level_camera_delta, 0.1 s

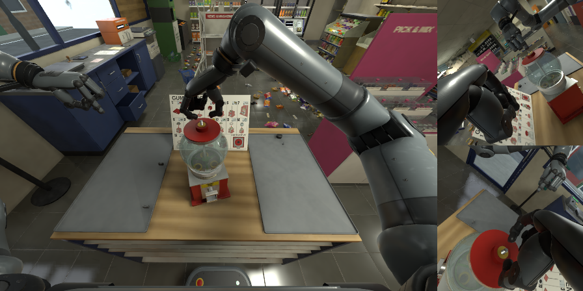R -43 242 347, 2 100 0, -100 2 3, 17, tips 17 23 108, 26 69 109, 6 44 75, -13 40 66. L -361 241 389, 40 91 9, -89 41 -19, 0, tips 24 -44 81, 23 -47 124, 6 -44 75, -13 -41 67. Base. Head 0 46. Camera 624, 0 72 70, 100 0 0

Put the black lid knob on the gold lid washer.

R532485494500500500501t500500500i500500500m500500499r500500500 L500500500t500499499i500500500m500500500r500500501 B500500500
